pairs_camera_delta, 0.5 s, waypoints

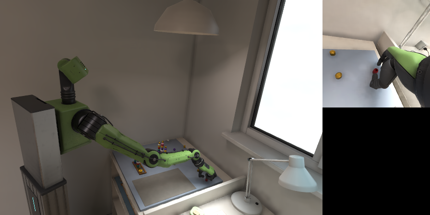R 293 459 1255, -2 89 46, 98 11 -17, 18, tips 17 24 106, 17 70 108, 6 43 74, -10 41 66. Base. Camera 1624, 7 -94 -33

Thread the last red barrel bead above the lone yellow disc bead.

position x=+1 y=+19 z=+5 rotation rx=+0.1 ry=-1.3 rz=-0.4 grip=+1 thumb thumb_x=+0 thumb_y=+0 thumb_z=+0 index index_x=+0 index_y=+0 index_z=+0 middle middle_x=+0 middle_y=+0 middle_z=-1 ring ring_x=+0 ring_y=+0 ring_z=+0
